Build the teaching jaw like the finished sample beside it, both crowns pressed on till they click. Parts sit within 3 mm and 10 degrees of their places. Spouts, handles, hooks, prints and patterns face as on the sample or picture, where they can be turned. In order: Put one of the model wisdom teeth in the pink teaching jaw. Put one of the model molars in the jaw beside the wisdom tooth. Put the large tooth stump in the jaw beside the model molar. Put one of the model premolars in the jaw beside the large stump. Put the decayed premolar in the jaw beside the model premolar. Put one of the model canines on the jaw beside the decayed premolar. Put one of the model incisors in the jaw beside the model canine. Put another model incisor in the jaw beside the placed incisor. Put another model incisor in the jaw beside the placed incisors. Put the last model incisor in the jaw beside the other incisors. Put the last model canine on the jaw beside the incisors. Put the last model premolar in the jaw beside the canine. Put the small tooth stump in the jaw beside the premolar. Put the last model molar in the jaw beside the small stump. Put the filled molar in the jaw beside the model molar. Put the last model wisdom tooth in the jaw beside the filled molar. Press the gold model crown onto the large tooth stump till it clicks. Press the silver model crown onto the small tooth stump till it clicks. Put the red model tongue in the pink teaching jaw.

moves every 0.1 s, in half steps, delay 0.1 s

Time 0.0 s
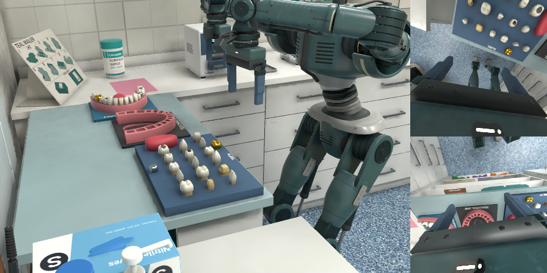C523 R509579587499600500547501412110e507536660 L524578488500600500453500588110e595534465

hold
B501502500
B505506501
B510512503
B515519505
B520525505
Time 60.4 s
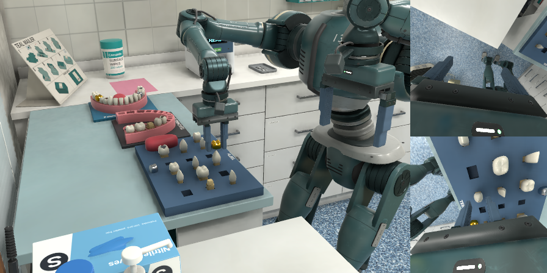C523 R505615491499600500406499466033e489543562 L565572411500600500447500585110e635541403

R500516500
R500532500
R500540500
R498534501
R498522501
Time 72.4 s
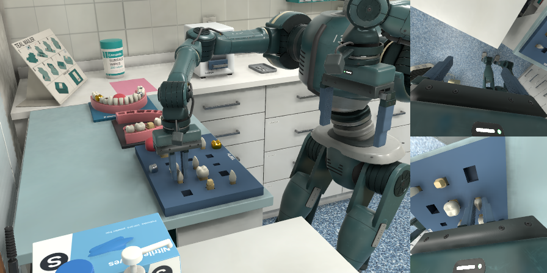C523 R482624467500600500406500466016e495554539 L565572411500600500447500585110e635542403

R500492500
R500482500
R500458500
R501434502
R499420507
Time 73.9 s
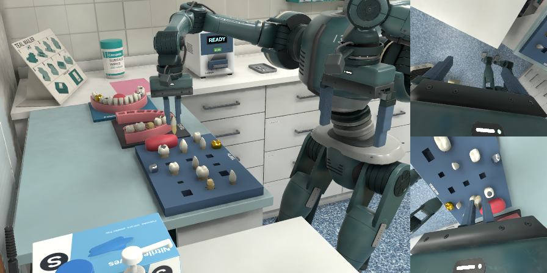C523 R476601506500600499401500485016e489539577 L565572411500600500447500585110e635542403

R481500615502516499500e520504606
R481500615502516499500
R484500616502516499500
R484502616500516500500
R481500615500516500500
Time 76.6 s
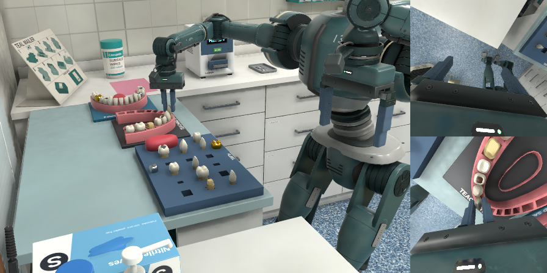C523 R467616570500600500401500514016e510555631 L565572411500600500447500585110e635542403

R500526500500500500500e498498496
R500522500e499496498
R500516500
hold
hold
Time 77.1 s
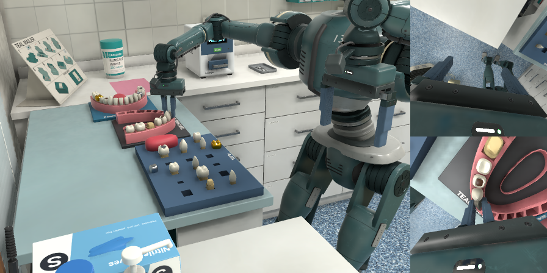C523 R467620570500600500401499514016e509555630 L565572411500600500447500585110e635542403

R500510500
R500506500
R500504500
hold
hold
R500500500
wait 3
R500500500500500500513
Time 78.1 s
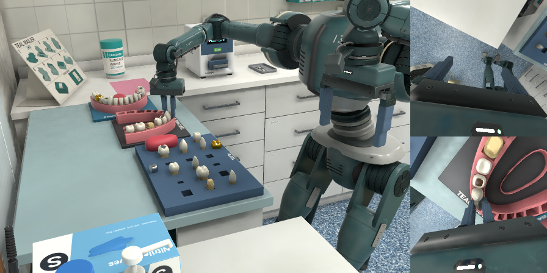C523 R467620570500600500401500514016e510555630 L565572411500600500447500585110e635542403

hold
hold
hold
R500498500
R500492500
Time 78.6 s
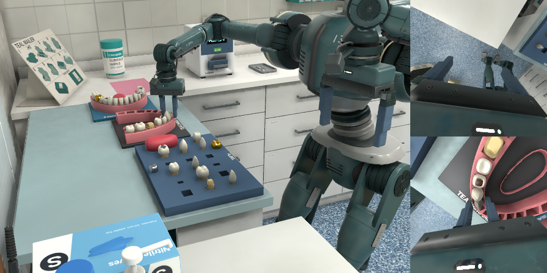C523 R467620570500600500401500514029e510555630 L565572411500600500447500585110e635542403

R500480500
R502458499
R504446491
R509452479500498500500
R516470464500494500500
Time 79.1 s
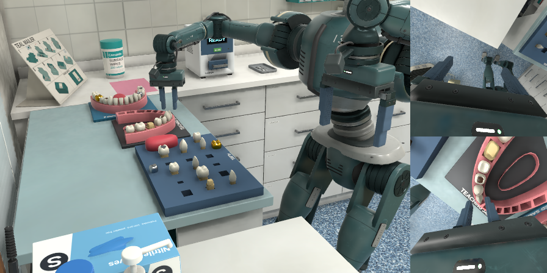C523 R467613570500600500401500514029e510554631 L565572411500600500447500585110e635542403

R527486442500492500500
R536496421500490500500
R542500406500488500500e458474445
R546502397500486500500e454470434
R548500393500486500500e454468420
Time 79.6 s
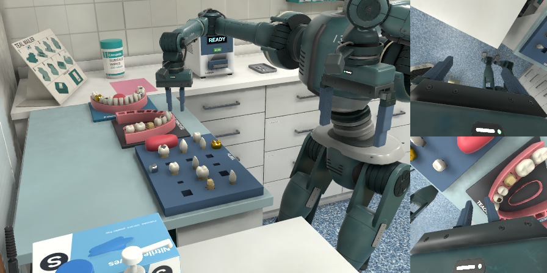C523 R476609550500600500400499505029e503550622 L565572411500600500447500585110e635542403

R548500393499486498500
R548500393499486498500
R548500393500486500500
R548500393498486501500
R548500393497486499500e480482397
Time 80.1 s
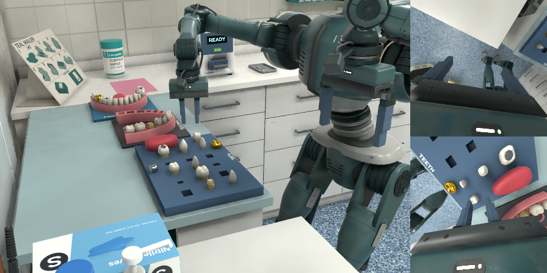C523 R488609523500600501400500492029e492543599 L565572411500600500447500585110e635542403

R548500396499486498500
R548500396500486500500
R548500396498486501500
R547500394498486501500
R548500393498486501500
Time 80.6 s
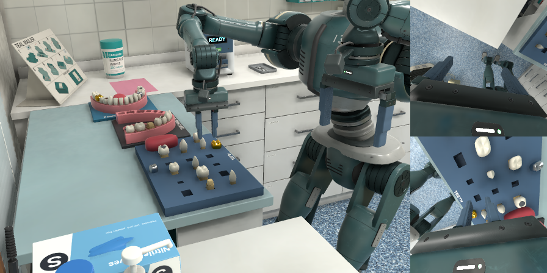C523 R501609495500600500402500480029e488540570 L565572411500600500447500585110e635542403

R548500396500486500500e526498394
R546502401500486500500
R540506412498488501500
R534512429497490499500
R523518451
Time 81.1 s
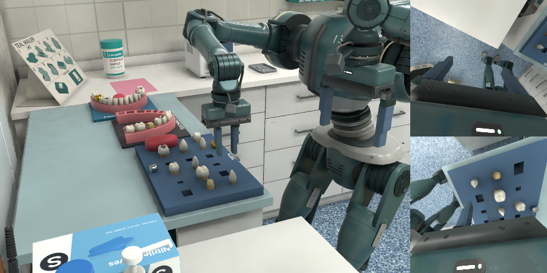C523 R512610470500600501405500468029e495541543 L565572411500600500447500585110e635542403

R512520473500496500500
R505520488
R500516496
R499512498
R498506501
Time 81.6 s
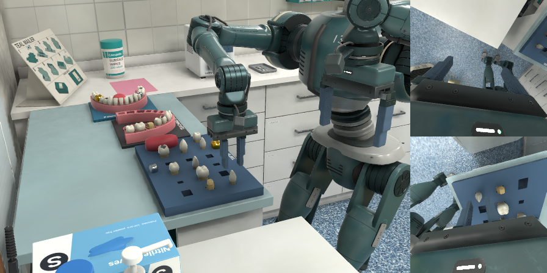C523 R515614464500600501406500466029e498545535 L565572411500600500447500585110e635542403

hold
hold
R500500500
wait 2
R500508500
R501516502
R501530502
